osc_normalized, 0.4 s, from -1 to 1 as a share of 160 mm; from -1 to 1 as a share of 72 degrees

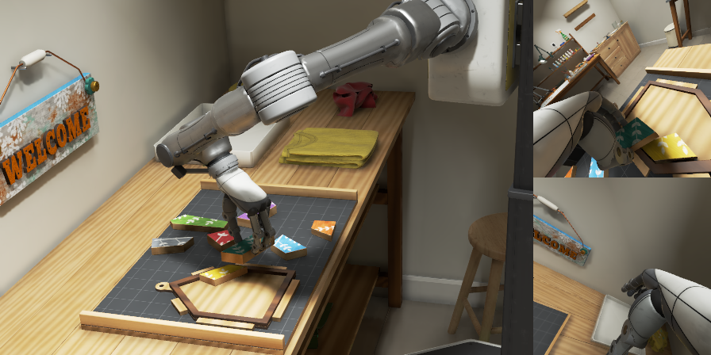R 587 61 500, 0 0 -100, 100 0 0, 104, tips 9 -10 133, 25 112 135, 7 113 135, -11 113 131. L 366 496 88, 0 -2 -100, 98 -20 0, 36, tips 14 -23 134, 25 -76 135, 7 -76 136, -11 -47 60. Camera -434 1804 890, 46 -80 -40, -88 -47 -6

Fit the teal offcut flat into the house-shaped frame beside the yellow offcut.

[0.000, 0.000, 0.000, 0.000, 0.000, 0.000, -1.00, 0.000, 0.000, 0.000, 0.000, 0.000, 0.000, 0.000, 0.000, 0.000, 0.000, 0.000, 0.000, -0.009, 0.217, -0.125, -0.003, 0.000, -0.109, 0.59, 0.000, 0.000, 0.000, 0.000, 0.000, 0.000, 0.000, 0.000, 0.000, 0.000, 0.000, 0.000]
